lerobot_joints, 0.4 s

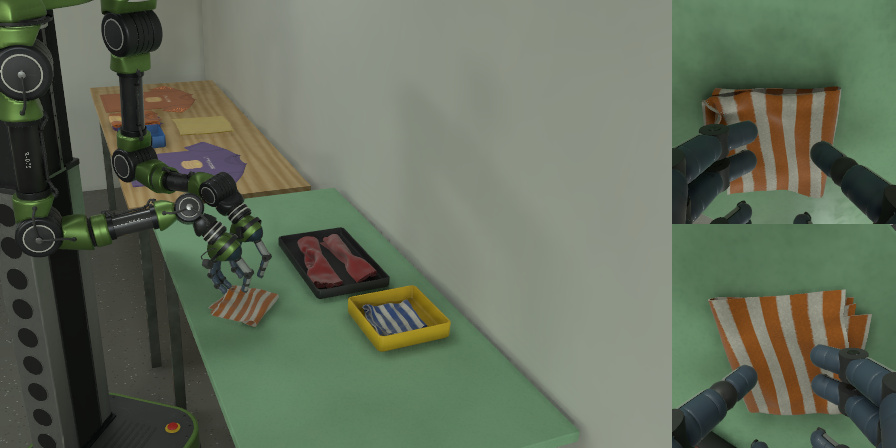R joints -35 -9 107 -30 -58 -130, 454 -19 78, 17 10 -98, -98 11 -16, 37, tips 0 -28 146, 12 27 147, -12 27 147. L joints -22 -12 110 -9 -49 -158, 465 65 79, 15 -15 -98, 98 -10 17, 37, tips 0 28 146, 12 -27 146, -12 -26 147. Torso joints 757. Base. Camera 1108 -1492 1014, -23 87 -43, 96 27 3
{"right_j1.pos": -35.0, "right_j2.pos": -8.7, "right_j3.pos": 107.0, "right_j4.pos": -30.4, "right_j5.pos": -57.9, "right_j6.pos": -130.0, "right_grip.pos": 29, "right_thumb_x.pos": 0.0, "right_thumb_y.pos": -27.6, "right_thumb_z.pos": 145.6, "right_index_x.pos": 11.5, "right_index_y.pos": 26.8, "right_index_z.pos": 146.7, "right_middle_x.pos": -11.5, "right_middle_y.pos": 26.6, "right_middle_z.pos": 146.7, "left_j1.pos": -22.3, "left_j2.pos": -11.8, "left_j3.pos": 109.9, "left_j4.pos": -9.1, "left_j5.pos": -48.5, "left_j6.pos": -158.3, "left_grip.pos": 29, "left_thumb_x.pos": 0.0, "left_thumb_y.pos": 27.5, "left_thumb_z.pos": 145.6, "left_index_x.pos": 11.5, "left_index_y.pos": -26.8, "left_index_z.pos": 146.4, "left_middle_x.pos": -11.5, "left_middle_y.pos": -26.4, "left_middle_z.pos": 146.6, "t1.pos": 757.4, "forward.pos": 0.0, "left.pos": 0.0, "turn_left.pos": 0.0}

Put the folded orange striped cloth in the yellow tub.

{"right_j1.pos": -24.8, "right_j2.pos": 4.8, "right_j3.pos": 92.3, "right_j4.pos": -12.0, "right_j5.pos": -62.1, "right_j6.pos": -147.8, "right_grip.pos": 29, "right_thumb_x.pos": 0.0, "right_thumb_y.pos": -27.5, "right_thumb_z.pos": 145.5, "right_index_x.pos": 11.5, "right_index_y.pos": 26.7, "right_index_z.pos": 146.6, "right_middle_x.pos": -11.5, "right_middle_y.pos": 26.3, "right_middle_z.pos": 146.7, "left_j1.pos": -19.2, "left_j2.pos": 3.1, "left_j3.pos": 94.4, "left_j4.pos": -4.4, "left_j5.pos": -60.9, "left_j6.pos": -160.3, "left_grip.pos": 29, "left_thumb_x.pos": 0.0, "left_thumb_y.pos": 27.4, "left_thumb_z.pos": 145.6, "left_index_x.pos": 11.5, "left_index_y.pos": -25.8, "left_index_z.pos": 146.4, "left_middle_x.pos": -11.5, "left_middle_y.pos": -26.6, "left_middle_z.pos": 146.5, "t1.pos": 757.4, "forward.pos": 0.0, "left.pos": 0.1, "turn_left.pos": 0.0}
